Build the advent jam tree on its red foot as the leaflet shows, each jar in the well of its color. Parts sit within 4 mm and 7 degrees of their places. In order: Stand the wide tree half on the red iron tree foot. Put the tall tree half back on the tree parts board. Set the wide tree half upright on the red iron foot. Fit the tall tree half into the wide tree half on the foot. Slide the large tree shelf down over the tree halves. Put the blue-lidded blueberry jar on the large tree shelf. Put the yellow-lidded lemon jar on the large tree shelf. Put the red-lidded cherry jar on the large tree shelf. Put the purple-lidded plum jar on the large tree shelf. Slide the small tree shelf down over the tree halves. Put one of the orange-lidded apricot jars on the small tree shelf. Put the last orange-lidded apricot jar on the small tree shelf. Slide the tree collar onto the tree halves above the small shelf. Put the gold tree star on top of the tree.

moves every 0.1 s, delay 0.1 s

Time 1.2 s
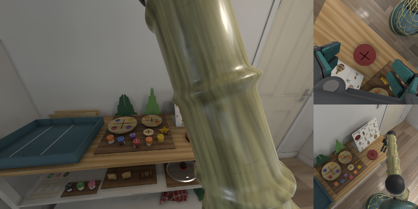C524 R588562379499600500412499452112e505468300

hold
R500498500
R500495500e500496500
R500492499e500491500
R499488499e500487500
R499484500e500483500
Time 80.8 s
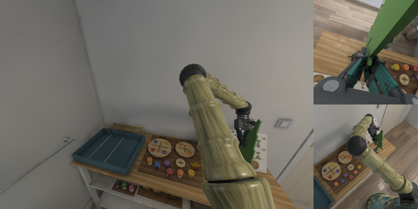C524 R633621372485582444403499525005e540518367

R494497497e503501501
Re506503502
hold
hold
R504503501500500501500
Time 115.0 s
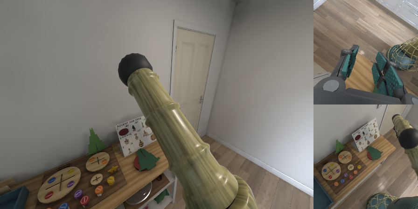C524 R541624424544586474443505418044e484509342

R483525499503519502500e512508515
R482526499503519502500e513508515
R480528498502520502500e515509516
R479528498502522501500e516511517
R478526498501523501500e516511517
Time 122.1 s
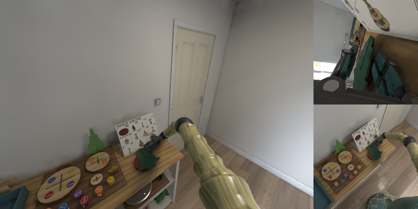C524 R476694434420521444517598512044e545596385

R491499494
R494500495
R496500497500500500474
hold
R499498499
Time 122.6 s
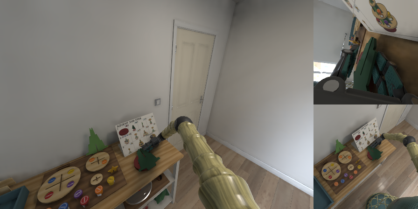C524 R473694432420521444517598512038e544594385

R499497499
R499496498
R499495498
R499495499
hold
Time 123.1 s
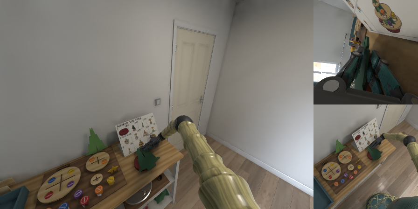C524 R472693431420521444517598512018e544593385

R499498499
R499498499500500500482
hold
hold
R500500500
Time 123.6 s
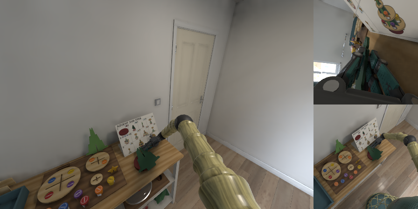C524 R472692431420521444517598512005e544592385

hold
hold
hold
R500497500
R500495500
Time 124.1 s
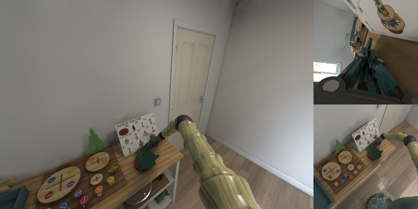C524 R472692431420521444517598512005e544592385

R500490499
R500486498
R500479498
R501474497
R502473495
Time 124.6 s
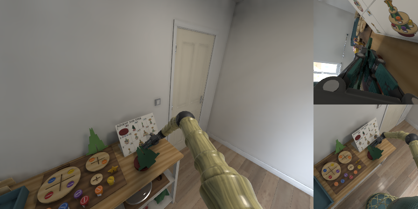C524 R472684431420521444517598513005e546586385

R503475495
R502481497
R501487498
hold
hold
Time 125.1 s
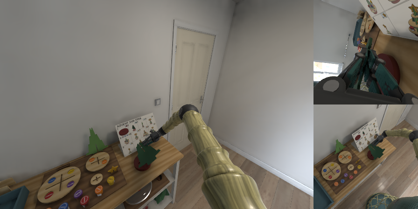C524 R473674429420521444517598513005e549574385

R500500499
hold
R500498499
R500496499502500502500
R500492498505499504500
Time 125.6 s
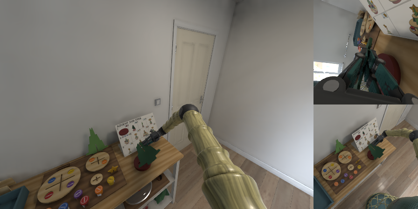C524 R473674429420521444517598513005e550574385

R501486497509498507500
R501481497514498511500
R502477496518498515500
R502475494522497519500
R502474494524496521500
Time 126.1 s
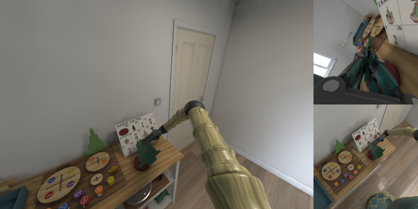C524 R474665428418519447497592538005e557568384

R503475494524496522500
R503475494524496523500
R503477493524496523500
R504478491524496523500
R505478490523497523500
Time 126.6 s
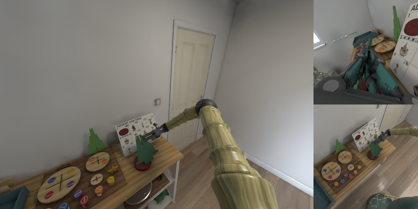C524 R476652424415509448461556573005e572564382

R506479488523497524500
R507482484523496524500
R510489479523496525500
R512497475521496524500
R513506474515497518500
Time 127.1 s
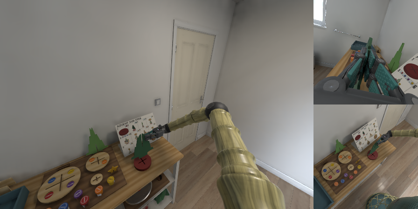C524 R480644416418494444444498583005e586568379

R512511475510498512500
R509513481
R505511487
R502508492501499500500
R501505495
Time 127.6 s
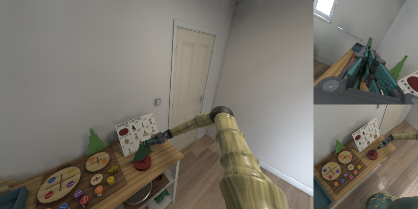C524 R485650406420490441444480580005e593573377

R501502498500500500500
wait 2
R499499499
R499500499
R499501499
R499501499
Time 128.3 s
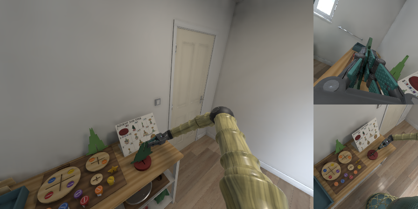C524 R486651405420490441443479580005e594574377

R499501499
hold
R500499499
R500498499
R501498498
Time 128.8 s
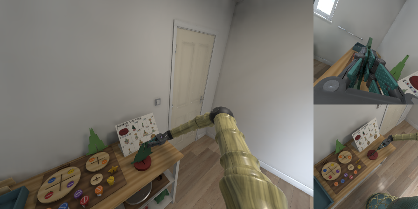C524 R486651405420490441443479580005e593574377

R502499498
R502500498
R501499499499500500500
R499498502498500498500
R496498505496500497500
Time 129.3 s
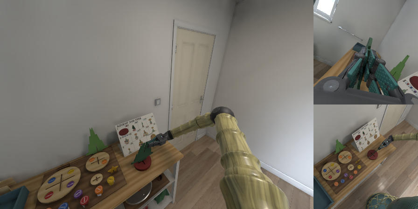C524 R486651404420490441443480580005e594574377

R494498508495500496500
R492499509494500496500
R492500510494500496500
R493501509494500496500
R494500507495500497500
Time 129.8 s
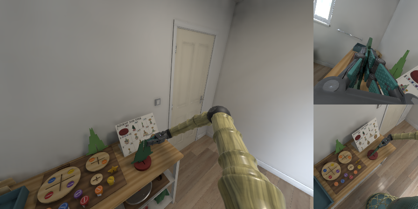C524 R484651409420490441442491581005e589574379

R495499505497500498500
R496499504498500499500
R497499502498500499500
hold
hold
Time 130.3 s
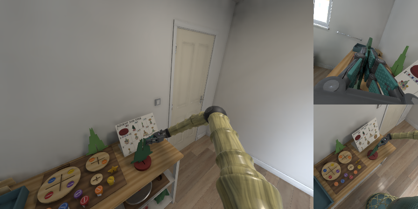C524 R481651412419489442441499581005e586574380

hold
R498500501499500499500
R496500503498500498500
R493500506495500497500
R490501509493500495500
R489502510492500494500
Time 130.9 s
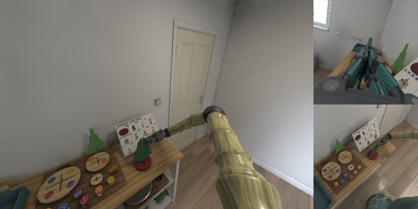C524 R480651414419490442441504581005e583574380

R490502510493499495500
R492501506495499496500
R495500504496500498500
R498499501498501499500
hold
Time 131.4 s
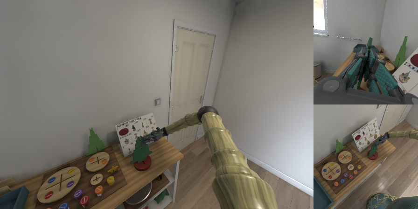C524 R476652418419490442441518579005e577576382

hold
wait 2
R499500499
R499501500
R499500500
R499499500
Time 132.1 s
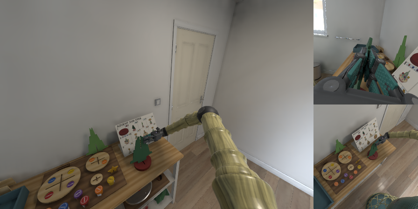C524 R476652418419490443442518579005e576576382

R499499501
R498500503
R498500504
R499499501
R502499497502500502500
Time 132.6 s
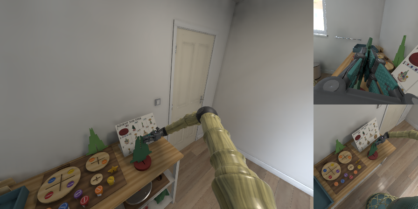C524 R475653420419490443442518579005e575576383

R505499493504500503500
R507499491506500504500
R507499490506500504500
R508501490506499504500
R507501491505499504500
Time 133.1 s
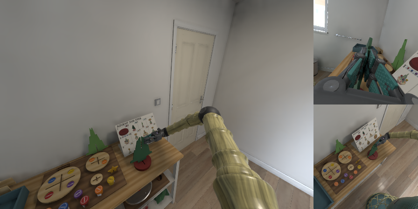C524 R478652417419490442441509581005e579576382

R505502493504499502500
R503502494503500501500
R503502495
R502502497501500500500
hold
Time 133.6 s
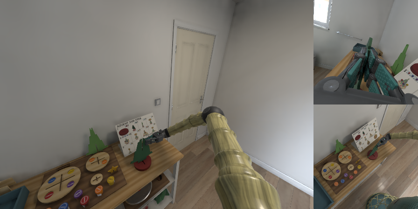C524 R480652413420490441441499581005e584575381

hold
R501502499
R502501495501500501500
R504501492503501502500
R505501491504501502500
R505501491503500502500
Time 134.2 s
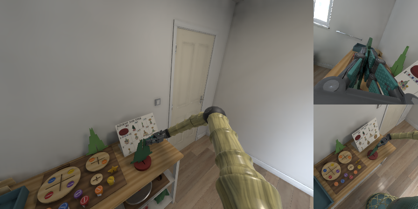C524 R481652411419489442442495581005e586575380

R504501493502500501500
R503500496501500501500
R502499497
R501500497
hold
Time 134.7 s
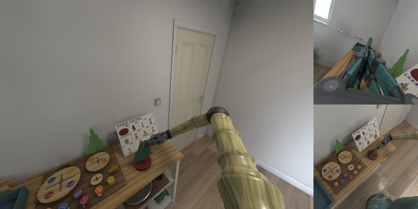C524 R484652408419490442443490581005e589575379

R500499499498499498500
R499499502497499498500
R497500504496500497500
R496500504496500497500
R496500504496500497500
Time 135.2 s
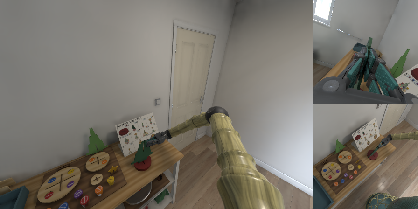C524 R483653409420490441442492581005e588575379

R497499503
R498499503498500498500
R498500503498500498500
R497500502498500499500
hold
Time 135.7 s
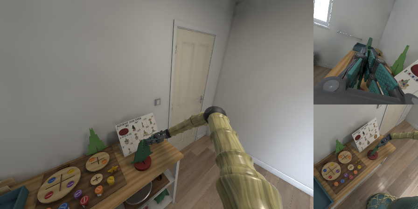C524 R482653412419490442442498581005e585575380

R498499500
hold
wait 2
R500500500
R500501500500500499500
R498502499
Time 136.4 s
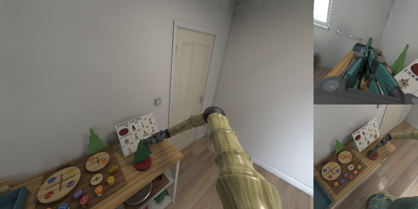C524 R481653412419490442442499581005e585575380

R497503498501500498500
R496502498501500498500
R496501497501500498500
R496501497502500498500
R496502497502500498500
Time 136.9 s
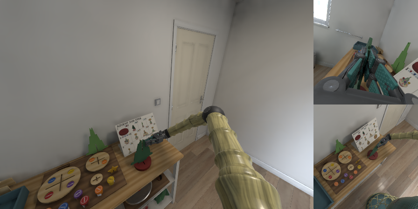C524 R480654412419493442442500581005e584574380

R497502498
R497502498501500499500
R498502498
hold
R499500499500500500500
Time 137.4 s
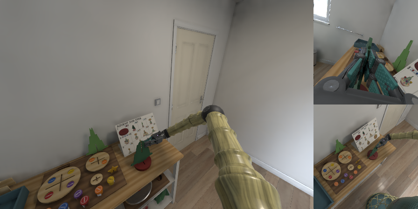C524 R479656411419496441441499581005e583573381

hold
hold
R500500499500500500522
hold
hold
hold
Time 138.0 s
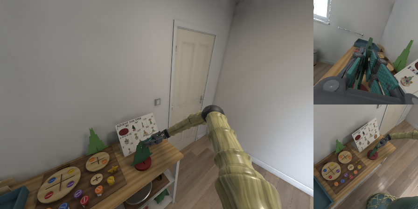C524 R479656411419497441441499581022e583573381

hold
hold
hold
R501499501
R503499503
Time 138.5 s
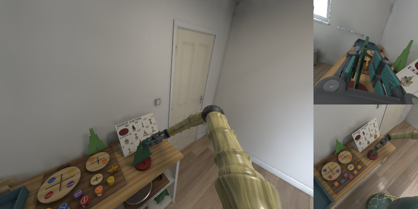C524 R479656411419497441441499581028e583573381

R508499506
R512497508
R517492512
R519486514
R520482514
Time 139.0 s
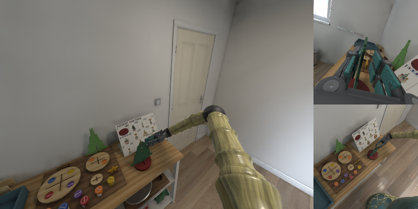C524 R484654415419497442442499581028e585573380

R517481512
R513485509
R508491505
R503496502
hold
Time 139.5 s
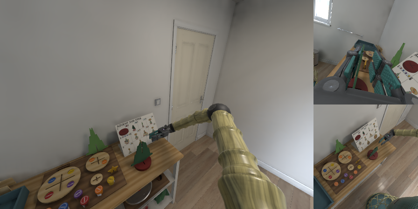C524 R492647421419497441441499581028e589570378

hold
hold
R495498500501500499500
R488497500501500498500
R478494501502500496500
R468492502504500494508
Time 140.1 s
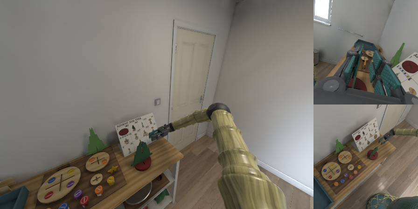C524 R490646421419498441441499581028e588569379

R456489502507500492500
R447488502508500489500
R441486503510500487500
R440486504511500485500
R439485504512500483500
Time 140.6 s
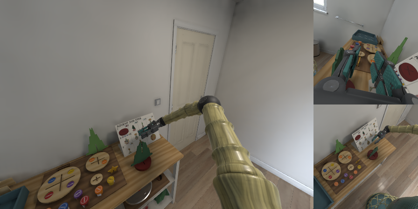C524 R467641423421518442441500581036e572557381

R440486504513501483500
R439485504513501483500
R440486503513501482500
R439485504514501482500
R440486504514500482500
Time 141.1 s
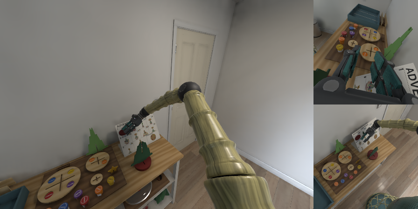C524 R434633425432554450441500581036e540537377

R439485504513500482500
R439486504513501483500
R440486504512501484500
R442486504511501485500
R444487504510500487500
